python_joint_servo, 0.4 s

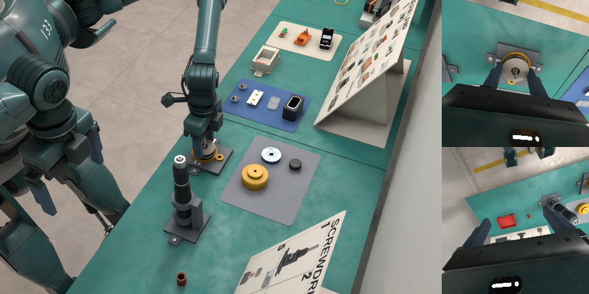R joints 115 45 -87 124 -63 97 -98, 323 -142 1088, 0 0 -100, 0 100 0, 110. L joints 101 55 -124 124 -99 66 -109, 358 229 843, 0 0 -100, -4 100 0, 51. Torso joints 376. Base. Camera 758 -466 1692, -31 61 -73, 89 46 1
right.servo_j([2.012, 0.783, -1.521, 2.169, -1.106, 1.685, -1.718])
right.gripper.move(0.110)
left.servo_j([1.770, 0.966, -2.172, 2.159, -1.727, 1.145, -1.906])
left.gripper.move(0.051)
torso.move(0.376)
base.move(0.000, 0.000, 0.000)

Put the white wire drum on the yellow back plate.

left.servo_j([1.747, 0.958, -2.178, 2.148, -1.746, 1.128, -1.901])
left.gripper.move(0.041)
